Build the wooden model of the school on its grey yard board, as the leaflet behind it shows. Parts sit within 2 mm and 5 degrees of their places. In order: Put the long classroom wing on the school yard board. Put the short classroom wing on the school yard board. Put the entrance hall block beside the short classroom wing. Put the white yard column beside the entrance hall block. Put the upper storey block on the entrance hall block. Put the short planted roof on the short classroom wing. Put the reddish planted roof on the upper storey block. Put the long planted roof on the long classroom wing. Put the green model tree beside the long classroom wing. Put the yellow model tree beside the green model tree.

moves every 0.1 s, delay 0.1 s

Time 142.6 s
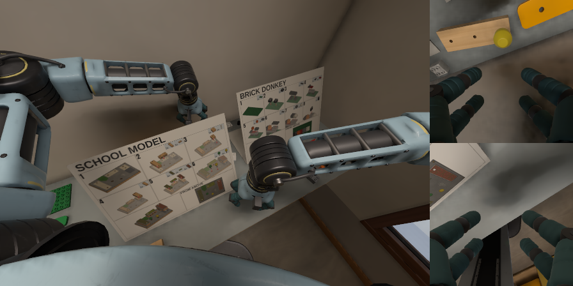C554 R527613282500600500599500483045t518470631i519531631m481530631r481469631e601541279 L481613360499595530400499497042t519529631i519471631m481471631r481530631e418540306

L499511498
hold
hold
hold
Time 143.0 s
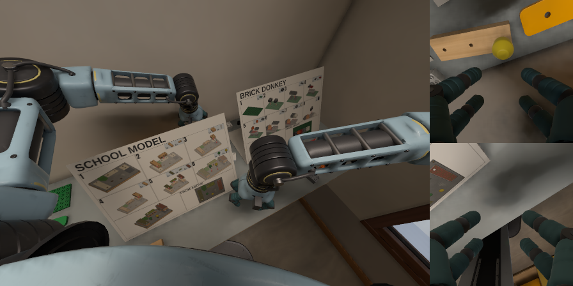C554 R527613282500600500599500483045t518470631i519531631m481530631r481469631e601541279 L480618360499595531400500498042t519529631i519471631m481471631r481530631e418542306

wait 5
L499506499
L498514498
L498525498
L498531498501501500500m500501500
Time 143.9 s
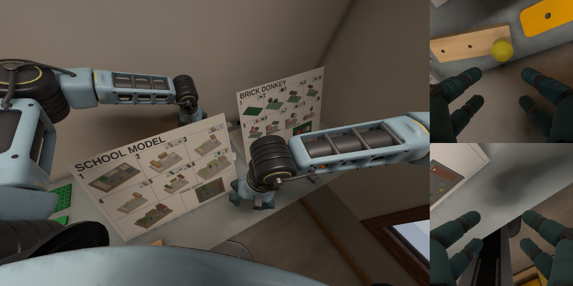C554 R527613282500600500599500483045t518470631i519531631m481530631r481469631e601541279 L480620360499595530400500498042t519529631i519471631m481471631r481530631e418543307

L499531498t500497499i500506499m500506499r500494499
L500525499t500498500i500502500m500502500r500497500
L500516499t500496500i500506499m500506499r500494499
Lt500501500i500500501m500499500r500501500
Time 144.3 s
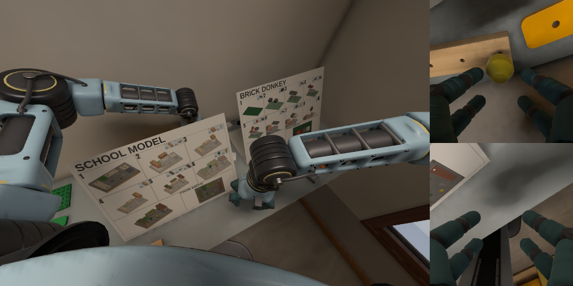C554 R527613282500600500599500483045t518470631i519531631m481530631r481469631e601541279 L480630360499595531400500498037t519527630i519474631m481474631r481526630e419548307

Lt500500501i500499500
Lt500495501i500504501m500504501r500496501
Lt500489501i500505500m500510501r500490501
Lt500492500i500504500m500507500r500492501
